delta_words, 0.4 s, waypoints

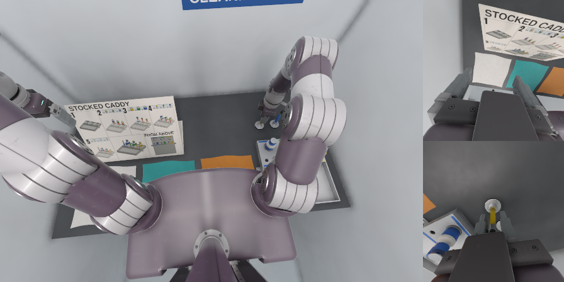R 255 777 469, -1 100 -1, 17 1 99, 30. L -499 513 287, 0 100 0, 100 0 10, 94. Base. Head -6 66. Camera 855, 0 91 41, 100 0 0

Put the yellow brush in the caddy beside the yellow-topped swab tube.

R left 1 down 5 tipaway 0 close 30 L right 0 B501500500
